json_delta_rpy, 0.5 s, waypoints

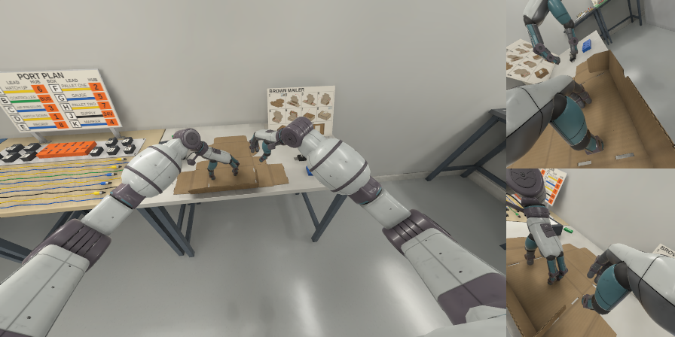R 767 -106 977, 13 21 -97, 89 41 21, 40, tips 21 29 153, 30 91 154, 5 88 154. L 757 64 873, 1 -1 -100, -19 98 -1, 86, tips 21 -5 153, 30 -112 154, 6 -111 155. Base. Head -7 45. Camera 173 -9 1483, 70 -9 -71, -12 -99 0

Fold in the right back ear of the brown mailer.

{"right": {"position": {"x": 54.7, "y": -46.9, "z": -10.0}, "rotation": {"roll": 1.4, "pitch": -17.8, "yaw": 11.5}, "grip": 0.41, "thumb": {"thumb_x": -0.1, "thumb_y": -4.7, "thumb_z": 0.0}, "index": {"index_x": 0.0, "index_y": 2.3, "index_z": 0.3}, "middle": {"middle_x": 0.0, "middle_y": 5.2, "middle_z": 0.1}}, "left": {"position": {"x": -0.3, "y": -1.1, "z": -10.2}, "rotation": {"roll": 0.3, "pitch": 0.6, "yaw": 0.6}, "grip": 0.73, "thumb": {"thumb_x": 3.1, "thumb_y": -2.9, "thumb_z": 1.0}, "index": {"index_x": 0.0, "index_y": 0.4, "index_z": 0.0}, "middle": {"middle_x": -0.7, "middle_y": -7.0, "middle_z": 1.7}}, "base": {"forward": 0.1, "left": 0.0, "turn_left": 0.0}, "head": {"pan": 0.7, "tilt": -0.5}}
